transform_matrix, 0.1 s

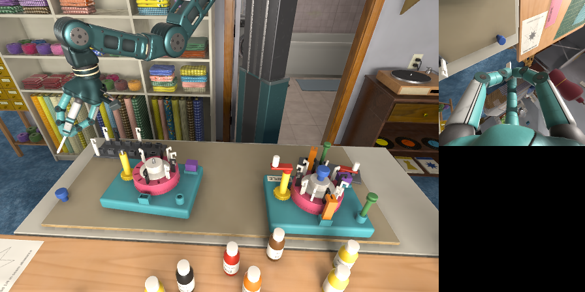R 661 173 217, 61 16 -78, 75 22 63, 1, tips 0 -8 152, 7 4 152, -9 5 152. Base. Camera 570 830 559, -39 -70 -59, -87 49 0
matrix: -0.276 0.746 0.606 0.661 0.961 0.222 0.164 0.173 -0.013 0.628 -0.778 0.217; gripper: 0.001; thumb: 0.000 -0.008 0.152; index: 0.007 0.004 0.152; middle: -0.009 0.005 0.152
base: 0.000 0.000 0.000

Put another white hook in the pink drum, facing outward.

matrix: -0.060 0.794 0.604 0.657 0.994 -0.007 0.107 0.183 0.089 0.607 -0.789 0.217; gripper: 0.000; thumb: 0.000 0.001 0.148; index: -0.002 0.000 0.147; middle: 0.002 -0.002 0.145
